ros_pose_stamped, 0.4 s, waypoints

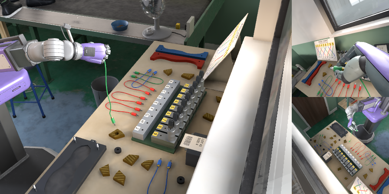R 601 307 371, -30 83 -47, 94 33 0, 0, tips 12 34 123, 17 57 121, 7 33 70, -8 29 64, -17 31 56. Base. Camera 1395 -474 962, -48 63 -61, 81 58 -4
pose: {position: {x: 0.6010, y: 0.3073, z: 0.3709}, orientation: {x: -0.495, y: -0.700, z: -0.297, w: 0.421}}
gripper: {position: 0.0000}
thumb: {thumb_x: 0.0122, thumb_y: 0.0343, thumb_z: 0.1227}
index: {index_x: 0.0170, index_y: 0.0568, index_z: 0.1213}
middle: {middle_x: 0.0070, middle_y: 0.0327, middle_z: 0.0701}
ring: {ring_x: -0.0079, ring_y: 0.0286, ring_z: 0.0639}
little: {little_x: -0.0173, little_y: 0.0313, little_z: 0.0562}
base: {forward: 0.0000, left: 0.0000, turn_left: 0.000}

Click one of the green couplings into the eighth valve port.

pose: {position: {x: 0.6078, y: 0.2625, z: 0.2847}, orientation: {x: -0.493, y: -0.711, z: -0.292, w: 0.408}}
thumb: {thumb_x: 0.0156, thumb_y: 0.0523, thumb_z: 0.1162}
index: {index_x: 0.0190, index_y: 0.0428, index_z: 0.1168}
middle: {middle_x: 0.0070, middle_y: 0.0321, middle_z: 0.0709}
ring: {ring_x: -0.0080, ring_y: 0.0287, ring_z: 0.0629}
little: {little_x: -0.0168, little_y: 0.0315, little_z: 0.0568}
base: {forward: -0.0001, left: 0.0000, turn_left: 0.000}
